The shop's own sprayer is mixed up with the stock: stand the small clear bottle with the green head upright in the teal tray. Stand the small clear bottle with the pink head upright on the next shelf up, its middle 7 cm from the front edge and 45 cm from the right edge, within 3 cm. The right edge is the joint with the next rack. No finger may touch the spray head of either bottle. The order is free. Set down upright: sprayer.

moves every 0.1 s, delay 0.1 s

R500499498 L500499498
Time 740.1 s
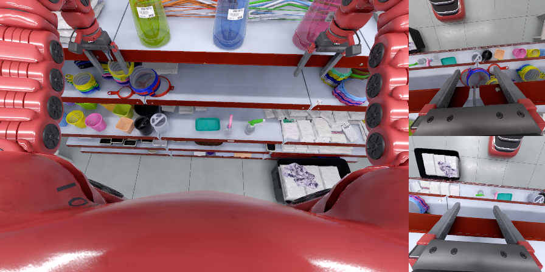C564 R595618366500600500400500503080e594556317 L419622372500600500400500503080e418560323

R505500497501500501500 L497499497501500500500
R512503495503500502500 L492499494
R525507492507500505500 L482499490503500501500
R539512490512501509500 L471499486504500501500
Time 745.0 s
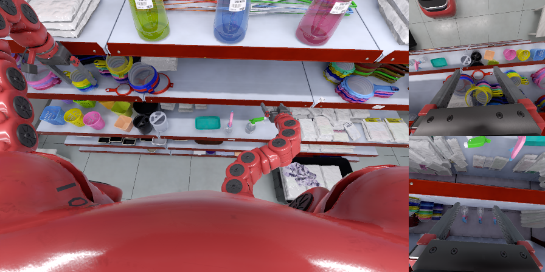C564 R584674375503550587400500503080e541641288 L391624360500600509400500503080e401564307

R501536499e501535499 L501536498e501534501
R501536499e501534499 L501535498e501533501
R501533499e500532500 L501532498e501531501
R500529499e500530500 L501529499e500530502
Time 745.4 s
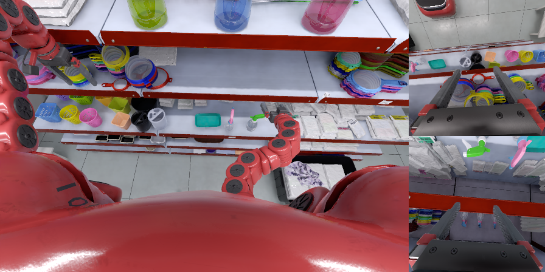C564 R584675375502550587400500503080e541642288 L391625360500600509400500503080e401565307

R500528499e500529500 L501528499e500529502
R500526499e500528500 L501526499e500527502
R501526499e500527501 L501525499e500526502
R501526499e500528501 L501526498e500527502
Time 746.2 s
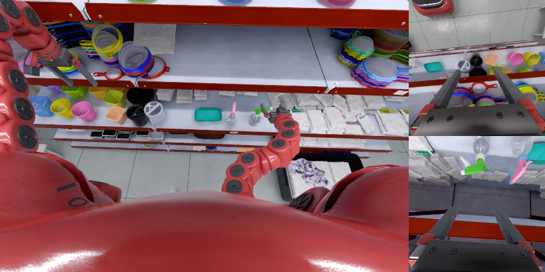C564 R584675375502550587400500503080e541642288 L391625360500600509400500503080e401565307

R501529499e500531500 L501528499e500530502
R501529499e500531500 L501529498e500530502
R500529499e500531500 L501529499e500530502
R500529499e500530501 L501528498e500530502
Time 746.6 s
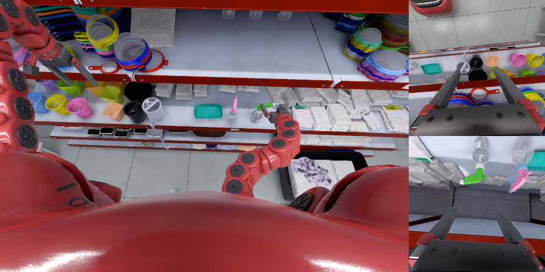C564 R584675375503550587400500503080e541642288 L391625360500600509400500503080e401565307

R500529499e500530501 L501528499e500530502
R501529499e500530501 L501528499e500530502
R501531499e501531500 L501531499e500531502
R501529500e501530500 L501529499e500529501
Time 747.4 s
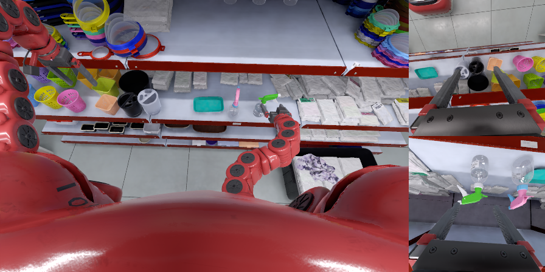C564 R584675375502550587400500503080e541643288 L391625360500600509400500503080e401566307

R500530499e500531500 L501530499e500531502
R500530499e500530500 L501529499e500530502
R501527499e500528500 L500526499e500528502
R501527499e500528501 L501526499e500527502
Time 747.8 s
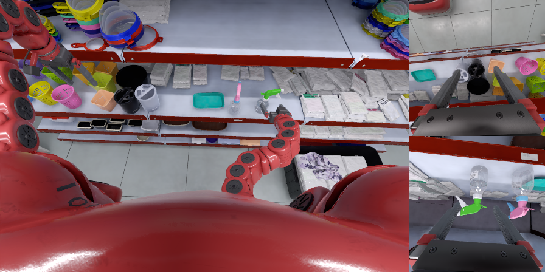C564 R584675375502550587400500503080e541642288 L391625360500600509400500503080e401565307

R501526500e500528501 L501525499e500527502
R500525500e500527501 L501524499e500527502
R500521500e499525501 L501521499e500525502
R501517499e499521501 L501517498e500521502
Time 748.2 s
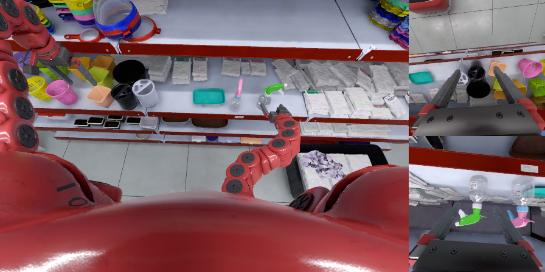C564 R584675375502550587400500503080e541642288 L391625361500600509400500503080e401565307

R501513499 L501512498e501515502
Re500509501 L501507499e500509502
hold
hold
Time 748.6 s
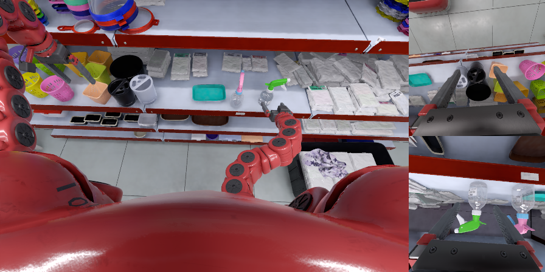C564 R584672375502550587400499503080e541640289 L391622360500600509400500503080e400563307

hold
hold
hold
R501505506
R501510515500500499500
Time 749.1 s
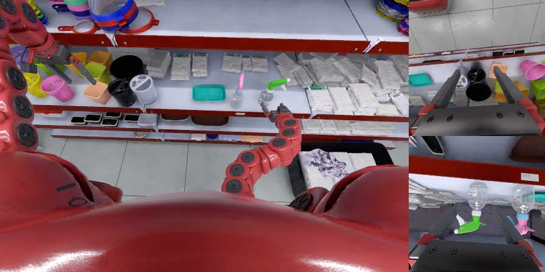C564 R584673375503550587400500503080e541641289 L391623361500600509400500503080e401564307

R501518531
R502524543
R502529550
R503531550
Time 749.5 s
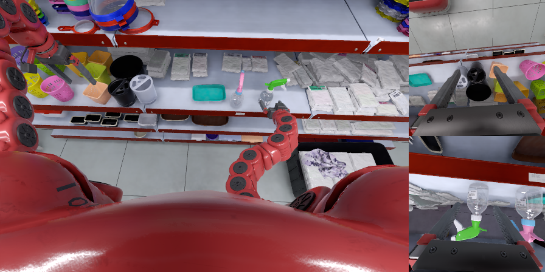C564 R584678384503550587400500503080e544643292 L391623361500600509400500503080e401564307

R503525541
R502520530
R503511516
hold
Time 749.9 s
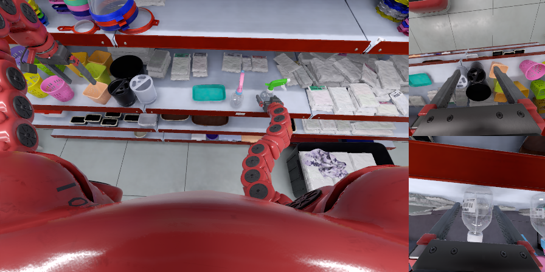C564 R585687398503550587400501503080e554646298 L391623360500600509400500503080e401564307

R502500502
R500500501500500500479
hold
hold
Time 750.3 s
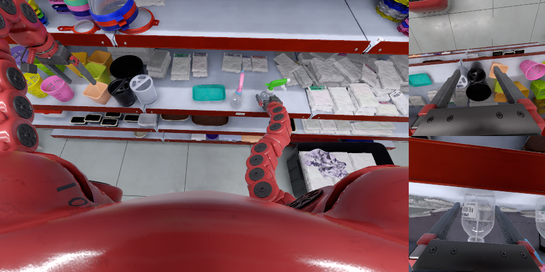C564 R585688400503550587400501503080e556646299 L391623360500600509400500503080e401564307

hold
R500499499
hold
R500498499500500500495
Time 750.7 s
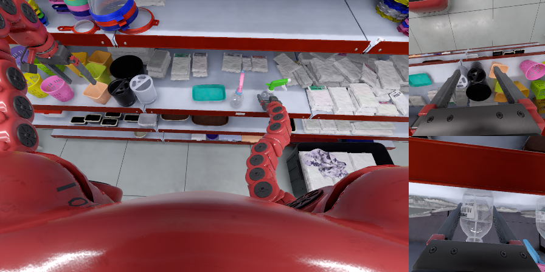C564 R585688400503550586400501503063e556646299 L391623360500600509400500503080e401564307

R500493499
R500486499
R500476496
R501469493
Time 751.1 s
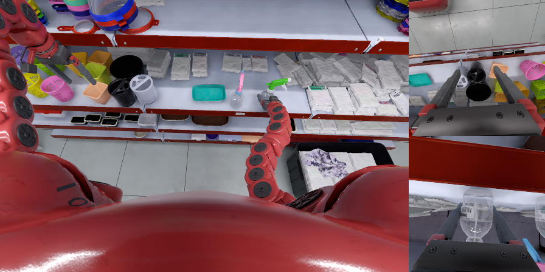C564 R584687400503550586400501503062e555646299 L391623360500600509400500503080e400564307

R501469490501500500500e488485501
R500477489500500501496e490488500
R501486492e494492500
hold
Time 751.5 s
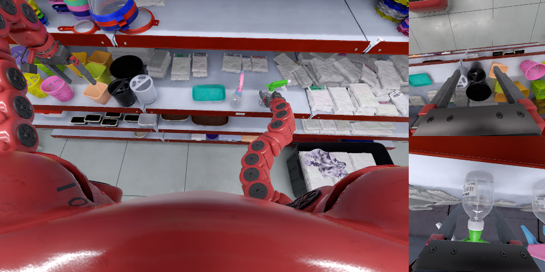C564 R585678398503550587400501503064e552641299 L391623360500600509400500503080e401564307

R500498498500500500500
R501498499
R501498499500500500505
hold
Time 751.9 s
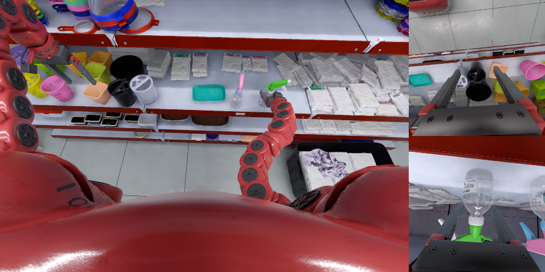C564 R584677397503550586400500503063e551641299 L391623360500600509400500503080e401564307

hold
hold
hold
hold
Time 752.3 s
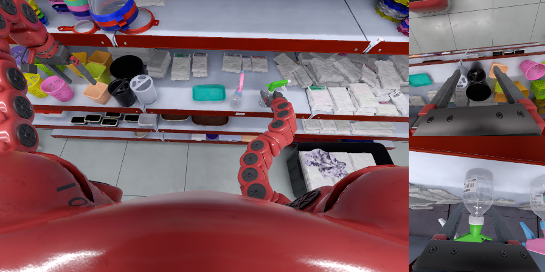C564 R584677397503550586400500503058e551640299 L391623360500600509400500503080e401564307

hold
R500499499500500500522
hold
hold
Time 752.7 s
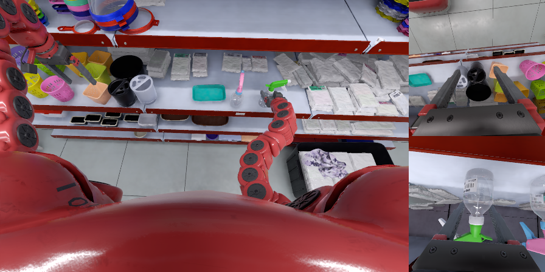C564 R585677397503550586400500503058e551640299 L391623360500600509400500503080e401564307

hold
R501500500
R501504501
R502510503
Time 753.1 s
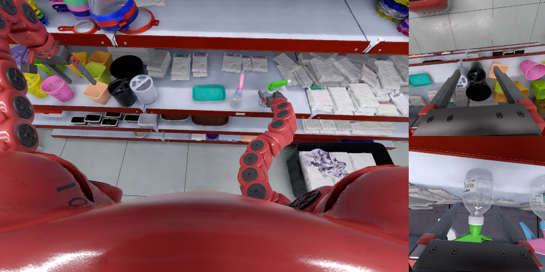C564 R584677397503550586400500503080e551640299 L391623360500600509400500503080e401564307

R501520505
R501527506
R501528504
R502522501
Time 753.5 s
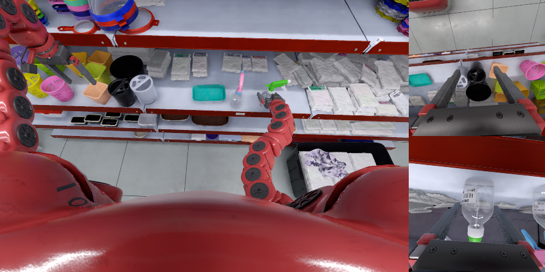C564 R585683399503550586400500503080e553643299 L391623360500600509400500503080e401564307

R500515499
hold
hold
R500499500500500500496
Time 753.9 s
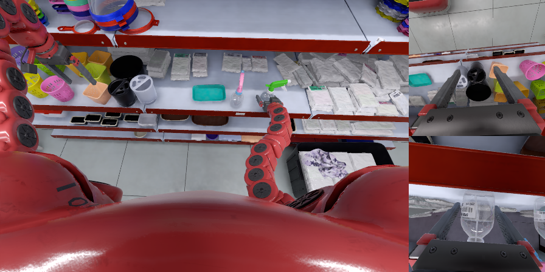C564 R585688399503550586400500503080e556646299 L391623360500600509400500503080e401564307

hold
R500499500500500500496
hold
R501499499500500500496
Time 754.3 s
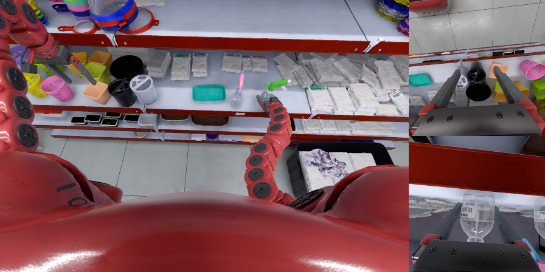C564 R585688399503550586400500503074e556646299 L391623360500600509400500503080e401564307

hold
R501498499500500500496
hold
R500499500500500500496
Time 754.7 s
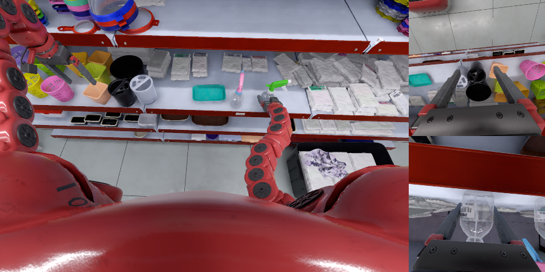C564 R585688399503551586400500503066e556646299 L391623360500600509400500503080e401564307

hold
R500498499501500500496
R500493499
R500486499500500500496
